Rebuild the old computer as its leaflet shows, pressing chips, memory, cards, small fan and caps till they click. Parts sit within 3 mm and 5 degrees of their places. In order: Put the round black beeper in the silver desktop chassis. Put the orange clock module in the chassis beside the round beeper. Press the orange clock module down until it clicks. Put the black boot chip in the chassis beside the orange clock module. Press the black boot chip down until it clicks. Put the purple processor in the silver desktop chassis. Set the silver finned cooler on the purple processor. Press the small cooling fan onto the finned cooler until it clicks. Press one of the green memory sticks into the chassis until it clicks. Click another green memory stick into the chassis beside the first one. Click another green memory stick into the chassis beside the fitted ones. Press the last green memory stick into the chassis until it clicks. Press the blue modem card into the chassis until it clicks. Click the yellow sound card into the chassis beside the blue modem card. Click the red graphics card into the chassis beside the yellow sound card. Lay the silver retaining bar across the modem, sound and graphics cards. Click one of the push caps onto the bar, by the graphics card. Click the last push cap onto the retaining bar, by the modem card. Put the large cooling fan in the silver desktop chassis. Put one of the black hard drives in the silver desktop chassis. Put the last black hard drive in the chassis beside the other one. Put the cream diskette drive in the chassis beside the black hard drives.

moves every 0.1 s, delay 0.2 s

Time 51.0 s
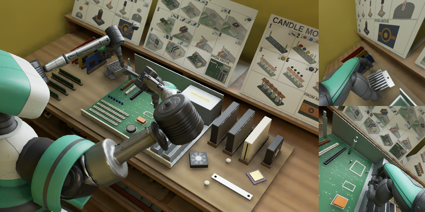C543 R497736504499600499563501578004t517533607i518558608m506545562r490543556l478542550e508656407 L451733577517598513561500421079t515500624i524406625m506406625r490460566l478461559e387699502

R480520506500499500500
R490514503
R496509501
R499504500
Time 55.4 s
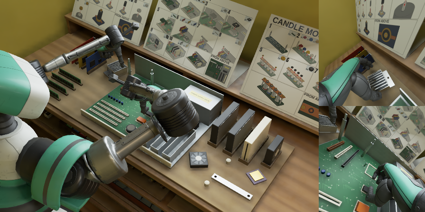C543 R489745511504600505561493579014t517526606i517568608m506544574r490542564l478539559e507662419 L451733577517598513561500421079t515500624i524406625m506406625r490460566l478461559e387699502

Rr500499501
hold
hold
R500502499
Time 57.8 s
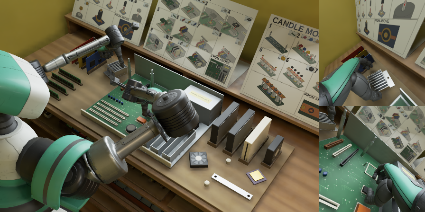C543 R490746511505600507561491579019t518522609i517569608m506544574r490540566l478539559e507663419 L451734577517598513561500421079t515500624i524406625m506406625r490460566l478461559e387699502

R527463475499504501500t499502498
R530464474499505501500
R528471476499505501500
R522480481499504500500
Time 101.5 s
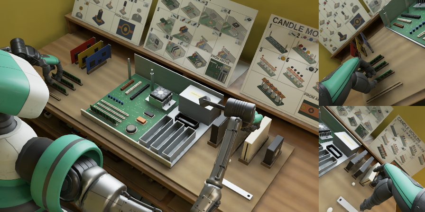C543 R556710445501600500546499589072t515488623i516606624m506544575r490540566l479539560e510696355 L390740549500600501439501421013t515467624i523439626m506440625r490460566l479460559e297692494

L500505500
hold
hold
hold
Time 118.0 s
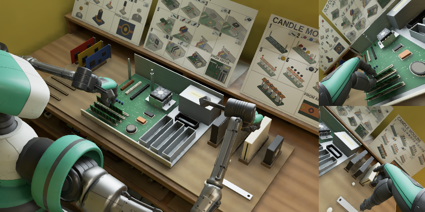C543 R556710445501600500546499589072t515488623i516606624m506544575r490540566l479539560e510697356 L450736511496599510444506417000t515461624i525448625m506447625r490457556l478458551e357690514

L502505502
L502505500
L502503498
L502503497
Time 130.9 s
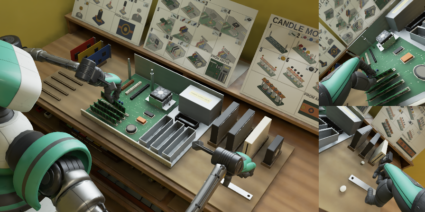C543 R553741428500600500561500579018t517524607i517570607m506544574r490540566l479539559e488705343 L454735515496600504439500421000t515461624i523448626m506446625r490457556l478458551e363693531

L499502499504496497500
L499502499505496496500
L500501499505496496500
L500501499503497498500
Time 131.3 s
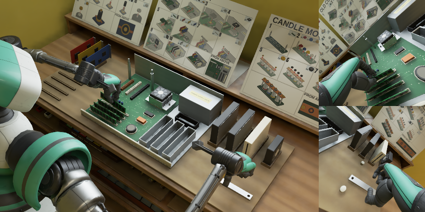C543 R553741428500600500561500580018t517524607i517570607m506544574r490540566l479539559e488705343 L453735515498600506441504419000t515461624i523448626m506446625r490457556l478458551e363694531

L500502500502498499500
L500504501
L501505502
L502505502
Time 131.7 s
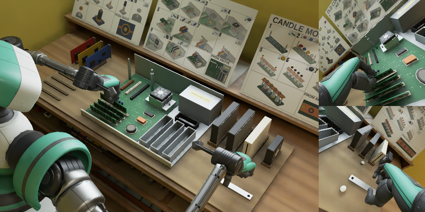C543 R553741428500600500561500580018t517524607i517570607m506544574r490540566l479539559e488705343 L454736515502599511445510417000t515461624i523448626m506446625r490457556l478458551e363694530

L502504500
L503503498
L502503497
L500504499499500499500
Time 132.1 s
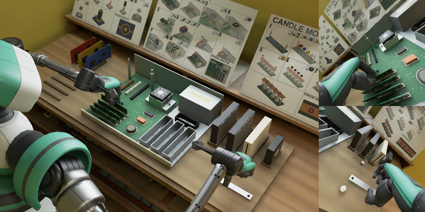C543 R553741428500600500561500580018t517524607i517570607m506544574r490540566l479539559e488705343 L454738516502599512445510417000t515461624i523448626m506446625r490457556l478458551e364695530

L499506500e496500501
L499507500498500498500
L499509500
L498511500498500499500
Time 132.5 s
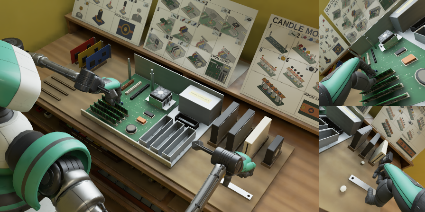C543 R553740428500600500561500580018t517524607i517570607m506544574r490540566l479539559e488705343 L455739515503599511445511417000t514461624i523448626m506446625r490457556l478458551e364696530

L498512500498500499500
L499512501498500499500
Lt503485495i499509497m499509496r500499500
hold
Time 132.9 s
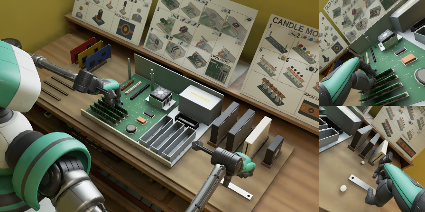C543 R553740428500600500561500579018t517524607i517570607m506544574r490540566l479539559e488705343 L454741515506599509446511417000t514460624i523448626m506446625r490457556l478458551e362697531

hold
L500503500t502489497i498506498m500506497
L500499500t501497499i499501499m500502499
L500499500t500501500i499499500m500499500
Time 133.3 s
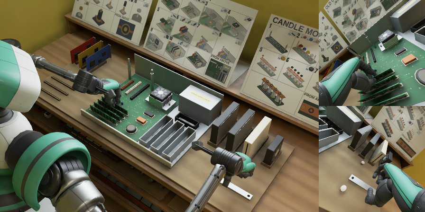C543 R553740428500600500561500580018t517524607i517570607m506544574r490540566l479539559e488705343 L454741516507599509446511417000t514461624i525448626m505446625r490457556l478458551e361697531

L500499500i500499500m500499500
L500498500t500501500i500498500m500498500
L500497500
L500489501
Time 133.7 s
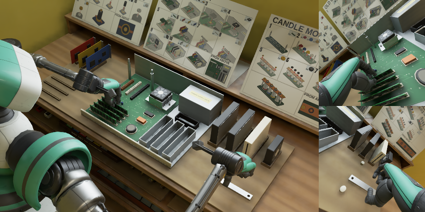C543 R553741428500600500561500580018t517524607i517570607m506544574r490540566l479539559e488705343 L454740516506600508445510417002t514462624i524446626m505444625r490457556l478458551e361697531

L499481502500501500500m500501500
L496473509500506501500m500501500r500501500
L493470517500512501500i500497500m501500500r500500503l500501501
L491472525500517502500m501499500r500502506l501502505e468486505
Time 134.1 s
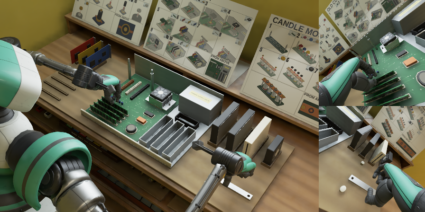C543 R553740428500600500561500580018t517524607i517570607m506544574r490540566l479539559e488705343 L454736516506600508445510417004t514463624i524445626m505444625r490457556l478458551e361695531

L490478528501519502500t501500500r500501504l501503505e466488503
L489483529501519502500r500502505l501502505
L489485529501519502500t501503500i500498499m500497500r500501505l500500503
L489489528501519502500t500506500i500496499m500494500r500502503l500500503
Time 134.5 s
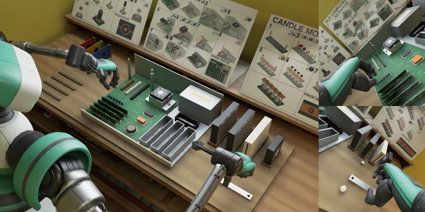C543 R553741428500600500561500579018t517524607i517570607m506544574r490540566l479539559e488705343 L451726524505600508429509430005t514463624i524442626m506444625r490458561l479460555e350690532

L490489528501520501500r500500502
L490491528501520501500r500500501
L489491529501519502500l500500501
L489493529501519502500
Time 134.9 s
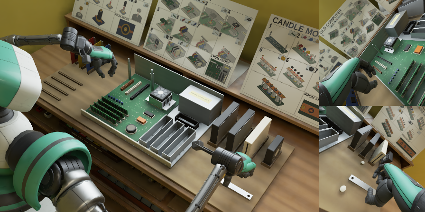C543 R553741428500600500561500580018t517524607i517570607m506544574r490540566l479539559e488705343 L446720537504600508411508455015t515468624i524439625m506438625r490460565l479461559e340689532

L489493528502520501500
L489495528502520501500
L489495528502520502500
L489496529502519502500
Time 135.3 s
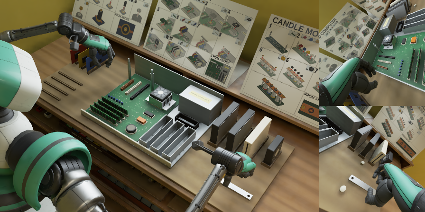C543 R553741428500600500561500580018t517524607i517570607m506544574r490540566l479539559e488705343 L442717549504599509402506481016t515469624i524438625m506437625r490460566l478461559e334690531

L490496528502519501500
L489498528502520501500
L489498528503520500500e510498502
L489500529503520500500
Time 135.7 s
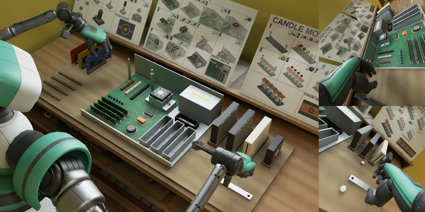C543 R553741428500600500561500580018t517524607i517570607m506544574r490540566l479539559e488705343 L437716560505599511400504507016t515469624i524438625m506437625r490460566l478461559e335691531

L489500529503519500500
L489503528503520500500
L489505528503519500500
L489510529503519501500
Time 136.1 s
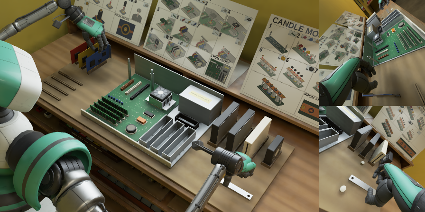C543 R553740428500600500561500579018t517524607i517570607m506544574r490540566l479539559e488705343 L433716572508599513406503534016t515469624i524438625m506437625r490460566l478461559e340691532

L490515527503518501500
L493523519502514500500
L496529511501508500500
L497526504501503500500
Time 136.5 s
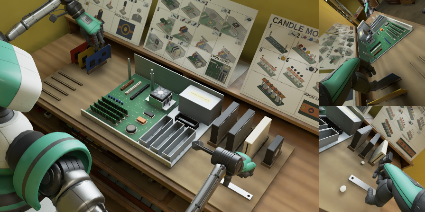C543 R553740428500600500561500579018t517524607i517570607m506544574r490540566l479539559e488705343 L429721583511598514418501557016t515469624i524438625m506437625r490460566l478461559e351690532

L499518501
L499509500
L500505500
hold
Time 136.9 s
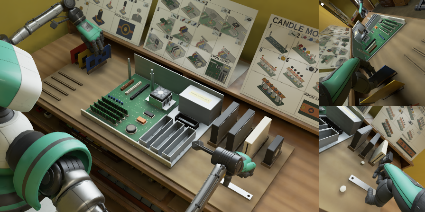C543 R553740428500600500561500580018t517524607i517570607m506544574r490540566l479539559e488705343 L428730585512598514421501561016t515469624i524438625m506437625r490460566l478461559e354694532

hold
hold
Lt500495500i500504500m500504500
hold
Lm500504500
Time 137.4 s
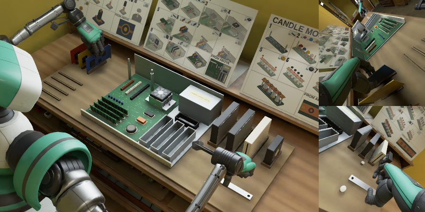C543 R553741428500600500561500580018t517524607i517570607m506544574r490540566l479539559e488705343 L428731585512598514421500561016t515469624i524438625m506438625r490460566l478461559e354694532

Lt500496500i499504500m500504500
Lt500496500i500504500m500504500
Lt500496500i500504500m500505500
Lt500496500i500504500m500505500
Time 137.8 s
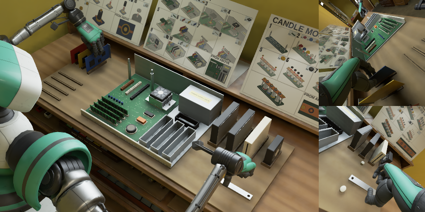C543 R553741428500600500561500580018t517524607i517570607m506544574r490540566l479539559e488705343 L428731585511598514421500561005t515463624i524443625m506443625r490460566l478461559e354694532

Lt500496500i500504500m500505500
Lt501495498i499502499m500501499
Lt501488495i498504498m499504497r500500497l501500498
Lt502483493i498506497m499506496
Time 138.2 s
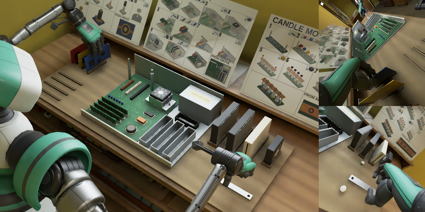C543 R553741428500600500561500580018t517524607i517570607m506544574r490540566l479539559e488705343 L428731585512598514421501561000t515461625i524447626m507447626r490460566l478461559e354694532

Lm499507496r500500497l501499497
L500498499i499508497m499508496r500500497
L501496499i498507497l500500498
L501491500r500500497l500500498
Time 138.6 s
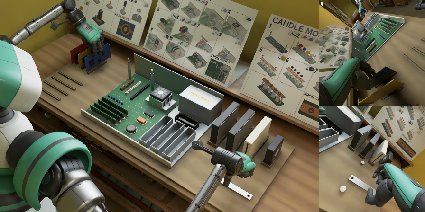C543 R553741428500600500561500580018t517524607i517570607m506544574r490540566l479539559e488705343 L428731585511598514421500561000t515459624i524447625m506447625r490460563l479460557e354694532

L500483500
L503473497r500500497l500499498
L508464491e503482500
L516461484t502485494r500499498l500499498
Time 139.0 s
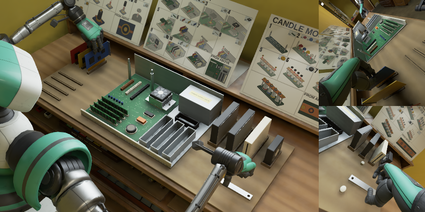C543 R553741428500600500561500580018t517524607i517570607m506544574r490540566l479539559e488705343 L428728585512598514421501561000t515459624i523447625m505447625r491460560l479460555e355693532

L523462477501500499500
L530466471
L533469468501500499500r499499499l500499498
L535473467501500499500
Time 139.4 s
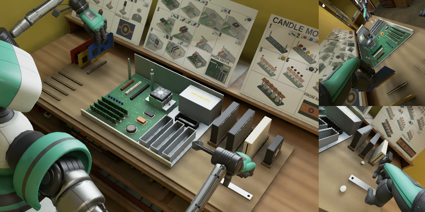C543 R553741428500600500561500579018t517524607i517570607m506544574r490540566l479539559e488705343 L435711578512598515421501561000t515459624i523447625m505447625r491459557l478459552e356687532

L536476466501500499500e514489496
L537479465501500499500t501485494r500499499
L537483463501500499500
L538487463502500498500
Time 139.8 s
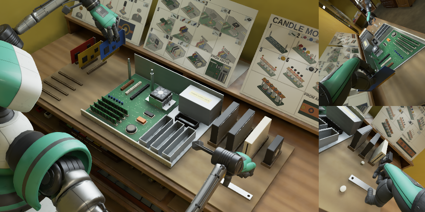C543 R553741428500600500561500580018t517524607i517570607m506544574r490540566l479539559e488705343 L450701564513598516421500561000t515459624i523447625m505447625r490458557l478458551e361683531

L538491463
L538499463501500498500e519498493
L537510464e517501493
L529525471501500499500
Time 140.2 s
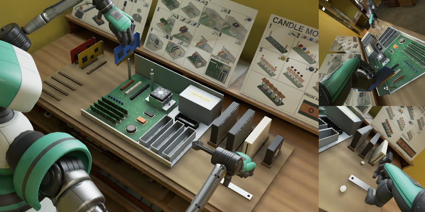C543 R553740428500600500561500580018t517524607i517570607m506544574r490540566l479539559e488705343 L463696552514597518421500561000t514459624i523447625m505447625r490458556l478458550e370680528

L518540482
L508546493
L501543499500500499500
L499533500
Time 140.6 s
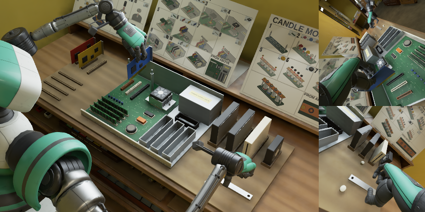C543 R554741428500600500561500580018t517524607i517570607m506544574r490540566l479539559e488705343 L476708540515597519421500561000t514459624i523447625m505447625r490458556l478458550e375683527

L499522499
L500512499e497503501
L500506499
hold
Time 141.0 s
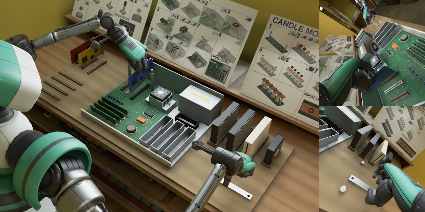C543 R553741428500600500561500580018t517524607i517570607m506544574r490540566l479539559e488705343 L476720540516597519421501561000t514459624i523447625m505447625r490458556l478458550e373691528

hold
hold
hold
L500500500
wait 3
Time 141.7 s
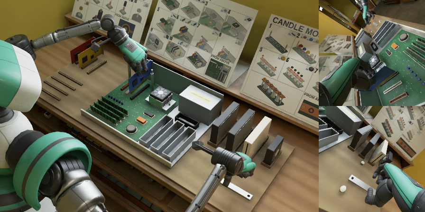C543 R553741428500600500561500579018t517524607i517570607m506544574r490540566l479539559e488705343 L476721540516597519421501561000t514459624i523447625m505447625r490458556l478458550e372691528

hold
L499500500500502499500t500486494r500499500
L499501500499503498500
L499502500499503498500
L499502499
L500502499500501499500
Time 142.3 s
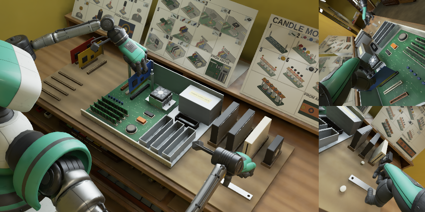C543 R553741428500600500561500580018t517524607i517570607m506544574r490540566l479539559e488705343 L476722540518597519422502563000t514459624i523447625m505447625r490457556l478458550e372692528

L501504499
L501505499
L501505498
L499504497
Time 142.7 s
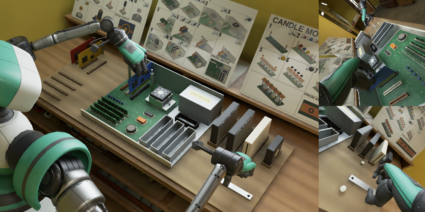C543 R553741428500600500561500580018t517524607i517570607m506544574r490540566l479539559e488705343 L476723539519596518423503564000t514459624i523447625m505447625r490457556l478458550e372693528

L497503497
L497503498499500501500
L499505500
L501507501498500502500
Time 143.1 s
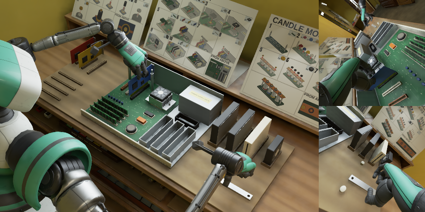C543 R553741428500600500561500580018t517524607i517570607m506544574r490540566l479539559e488705343 L476725539519596518423504564000t514459623i523447625m505447625r490457556l478458550e371694528

L501508502498500502500
L501510503498500502500
L502512503498500502500
L502514504498500502500
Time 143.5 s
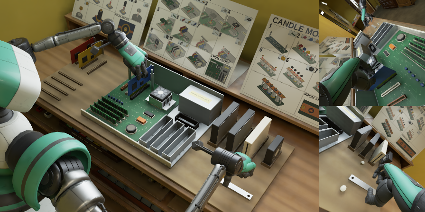C543 R553740428500600500561500579018t517524607i517570607m506544574r490540566l479539559e488705343 L476725538518597516423504564000t514459623i523447625m505447625r490457556l478458550e372694528

L502516505498500502500
L501517506498500503500t503485495m500507497
L501514505
hold
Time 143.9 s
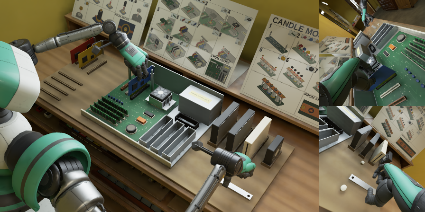C543 R553740428500600500561500579018t517524607i517570607m506544574r490540566l479539559e488705343 L477727538517598513423505564000t513458623i523447625m505447625r490457556l478458550e374695527

hold
hold
hold
hold
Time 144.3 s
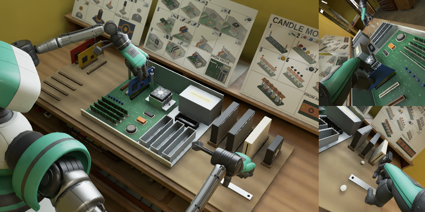C543 R553741428500600500561500580018t517524607i517570607m506544574r490540566l479539559e488705343 L477729539515598512423504564000t514457623i523446625m506446625r490457556l478458550e375695527

L500508502
L500510501
L499512501
L499513502
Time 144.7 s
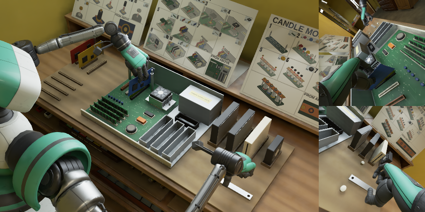C543 R553740428500600500561500580018t517524607i517570607m506544574r490540566l479539559e488705343 L477729539516598512423504564000t514457623i523446625m506446625r490457556l478458550e375695527

hold
hold
hold
L500504502
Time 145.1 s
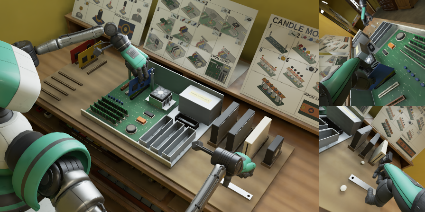C543 R553740428500600500561500579018t517524607i517570607m506544574r490540566l479539559e488705343 L477730539516598512423505564000t513457623i523446625m506446625r490457556l478458550e375696527

L499496502
L500487502
L500479501
L500478499
L499485499
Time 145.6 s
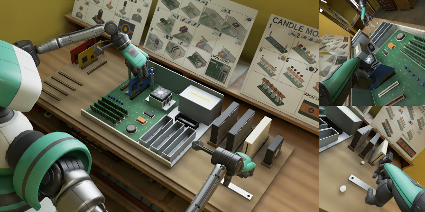C543 R554741428500600500561500580018t517524607i517570607m506544574r490540566l479539559e488705343 L477728540515598512423504564000t514458624i523446625m506446625r490457556l478458550e375695527

L500492500e500494500
L500496501e500494501
hold
hold
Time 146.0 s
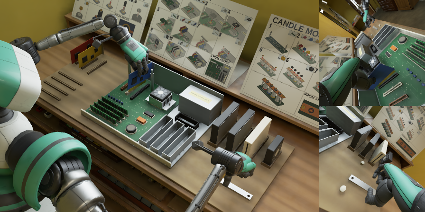C543 R553740428500600500561500580018t517524607i517570607m506544574r490540566l479539559e488705343 L477721539515598512423504564000t514458624i523446625m506446625r490457556l478458550e376692526

hold
hold
hold
hold
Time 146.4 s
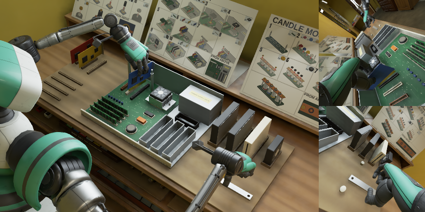C543 R553740428500600500561500580018t517524607i517570607m506544574r490540566l479539559e488705343 L477721540515598512423504564000t514458624i523446625m506446625r490457556l478458550e376691527

hold
L499501499501500498500
L498502499503500496500
L497504500505500494500
L497505500506500493500
